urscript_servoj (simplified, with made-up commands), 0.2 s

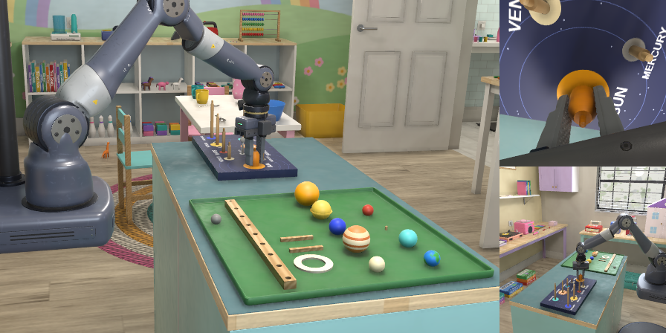R joints -22 51 68 0 61 84, 565 205 42, 0 0 -100, 88 47 0, 27. Torso joints 447. Base. Camera 104 -1400 523, 26 92 -29, 97 -26 3
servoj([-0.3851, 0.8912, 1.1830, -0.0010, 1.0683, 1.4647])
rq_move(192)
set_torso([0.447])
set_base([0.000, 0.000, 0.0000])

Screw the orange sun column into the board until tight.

servoj([-0.3856, 0.8932, 1.1819, -0.0003, 1.0690, 1.9461])
rq_move(206)
set_base([0.000, 0.000, 0.0001])
